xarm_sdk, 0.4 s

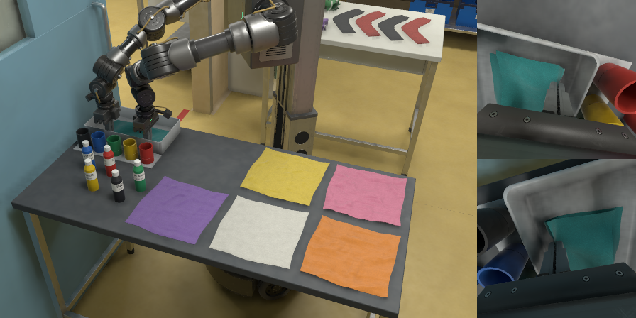R 618 -55 27, 0 1 -100, -59 -81 -1, 2. L 486 41 26, 1 0 -100, 59 81 1, 2. Base. Camera 609 1637 1142, -23 -76 -61, -96 28 1
right.set_servo_cartesian([618.4, -54.8, 26.6, -179.6, 0.2, -36.0])
right.set_gripper_position(15)
left.set_servo_cartesian([485.8, 40.8, 25.8, 179.7, 0.3, 144.2])
left.set_gripper_position(15)
base.move(0.0, 0.0, 0.0)

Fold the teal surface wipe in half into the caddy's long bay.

right.set_servo_cartesian([618.8, -54.3, 26.6, -179.8, 0.2, -36.0])
right.set_gripper_position(0)
left.set_servo_cartesian([486.0, 40.8, 24.7, 179.7, 0.2, 144.2])
left.set_gripper_position(0)
